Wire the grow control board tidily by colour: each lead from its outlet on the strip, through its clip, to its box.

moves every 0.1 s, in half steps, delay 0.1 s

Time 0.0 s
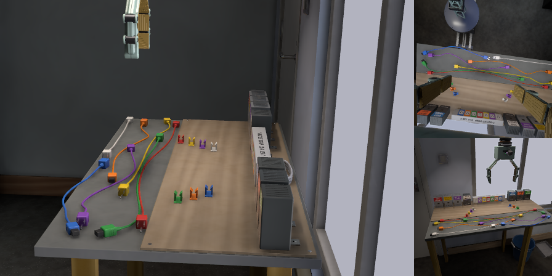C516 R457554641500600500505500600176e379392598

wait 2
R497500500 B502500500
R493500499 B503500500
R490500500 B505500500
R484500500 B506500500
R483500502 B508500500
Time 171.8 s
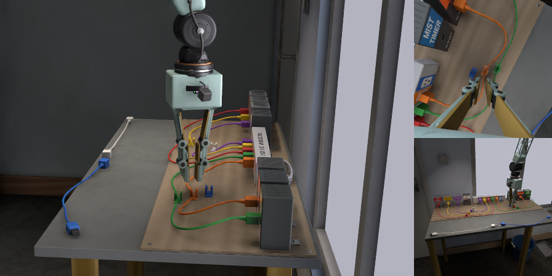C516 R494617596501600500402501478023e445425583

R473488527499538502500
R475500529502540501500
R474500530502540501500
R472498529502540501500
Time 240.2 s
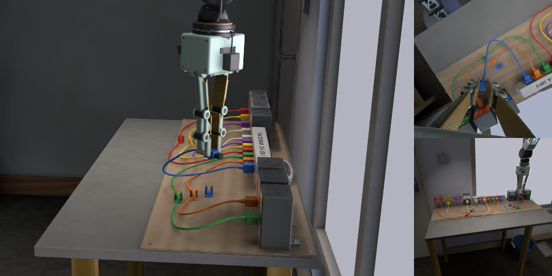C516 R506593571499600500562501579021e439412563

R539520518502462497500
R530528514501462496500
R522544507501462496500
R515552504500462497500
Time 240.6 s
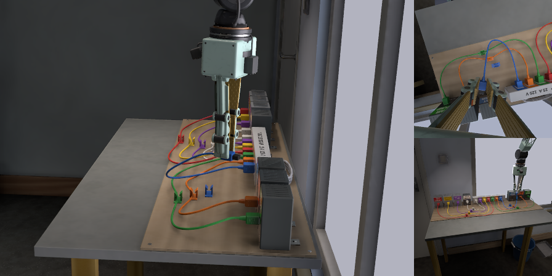C516 R514596575499600500537500593021e443418566

R512558501501462498500
R513556500501464498500
R518554499501474498500
R526546500500486497500
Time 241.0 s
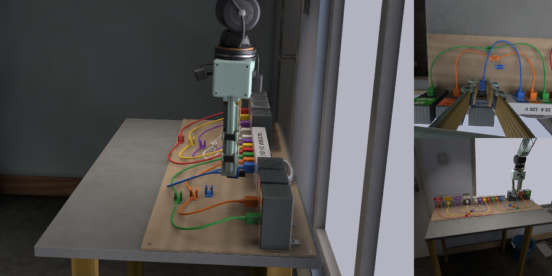C516 R517608576499600500511500599021e450427567

R518528499
R508508499
hold
R500498500500500500500
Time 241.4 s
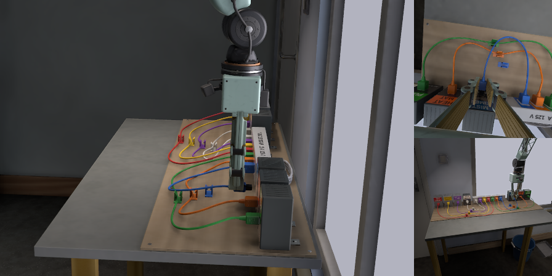C516 R520614575500600500504500600021e454432567

hold
hold
R510500500
R521500499501500498500
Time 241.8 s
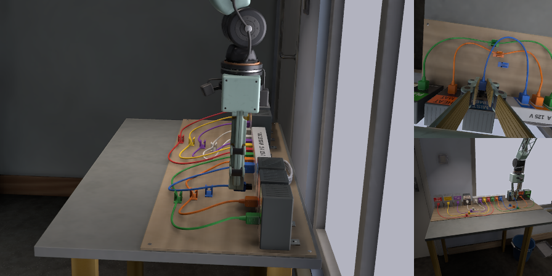C516 R520614575500600500504500600021e454432567

R528500500500500497500
R527500498
R520500501
hold
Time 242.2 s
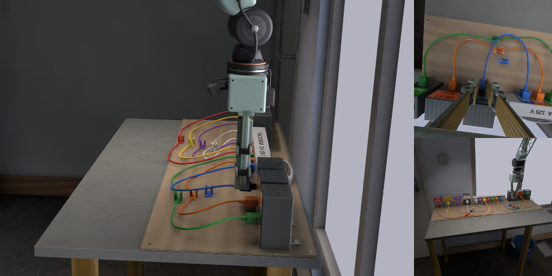C516 R524614575499600500504500600021e455435567

hold
R516500500501500496500
R526500500499500494500
R534500499501500493500
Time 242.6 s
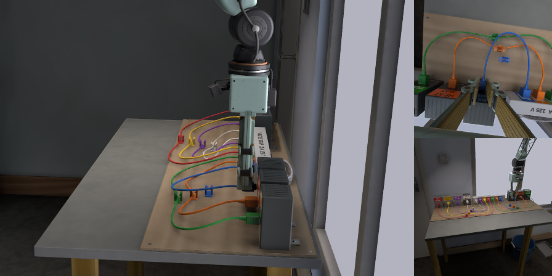C516 R525614575501600500504500600021e455434567

R536500500501500493500
R534500499500500490500
hold
hold
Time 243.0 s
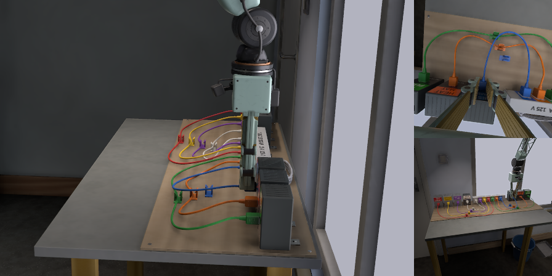C516 R526614575501600500504500600021e456436567

R530500501500502490500
R523500500501502493500
R513500500501502496500
R504500501501502498500
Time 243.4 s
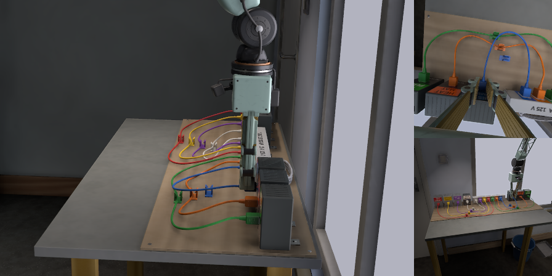C516 R526614575500600500504500600021e456435566

R496500502502502501500
R494500501500502503500
hold
hold
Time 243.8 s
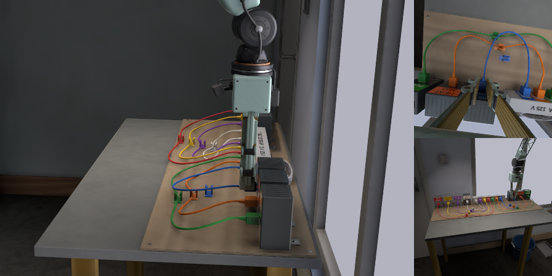C516 R526614575500600500504500600021e456435566

R494502501500500500510
hold
R494500501500500503500
hold
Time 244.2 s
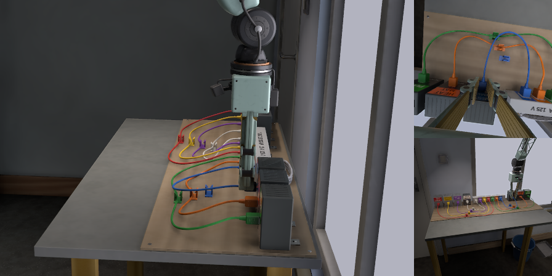C516 R526614575500600500504500600030e455435567

hold
hold
R490478500
R479456501500498500481
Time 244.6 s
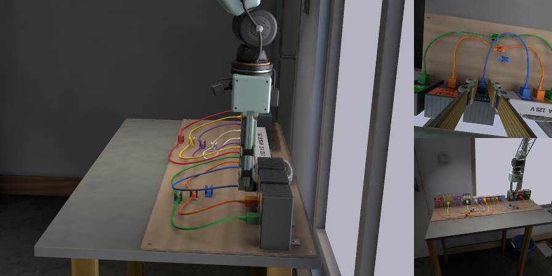C516 R526614575499600500504500600031e455435566

R467448507500486500500
R461466510500472500500
R463486514500464500500
R466498514499462502500
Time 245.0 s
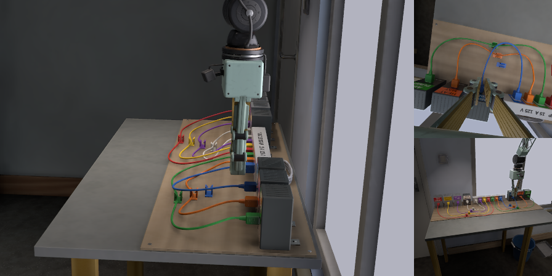C516 R520606576500600500494500600012e450426567

R470504515500462503500
R470506515500464503500
R469504514499464502500
R468504515500462500500
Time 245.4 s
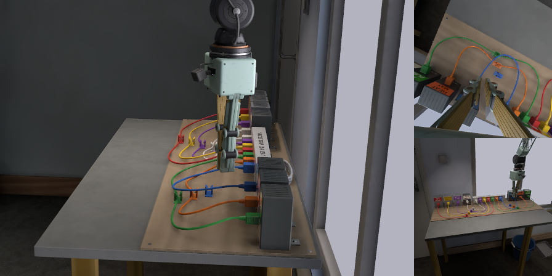C516 R513606579500600500468500595012e447424569

R469506514502462501500
R470504512502462501500
R470504515499462502500
R469504516499462502500
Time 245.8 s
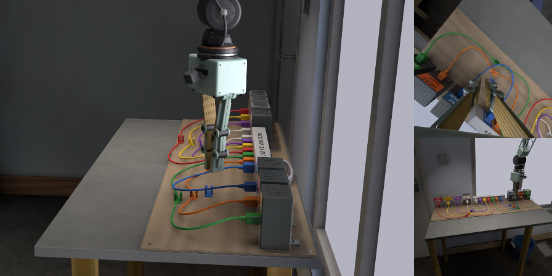C516 R507607582500600500444500583012e445422571

R470504515500462500500
R469504514502462501500
R469504514502464501500
R469506514500464503500
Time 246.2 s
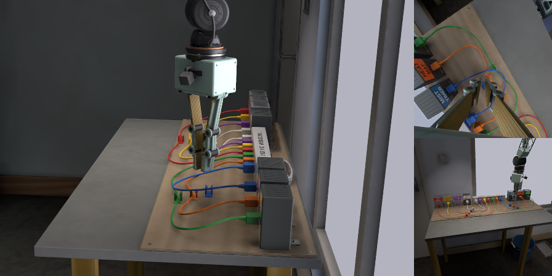C516 R501607585501600500423501564012e444420574

R469506514499462502500
R472506513500462500500
R472510513500462500500
R472512513502462501500
